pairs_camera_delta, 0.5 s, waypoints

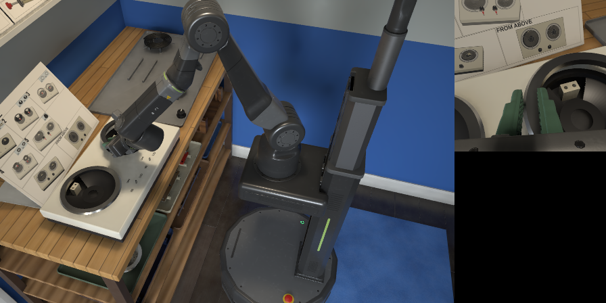R -394 -28 1236, -73 7 68, 48 -65 58, 16. Base. Camera 1016, 0 -67 -74

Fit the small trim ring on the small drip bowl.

position x=+0 y=-2 z=+2 rotation rx=+0.1 ry=+0.1 rz=+0.0 grip=-16 | base forward=+0 left=+0 turn_left=+0.0
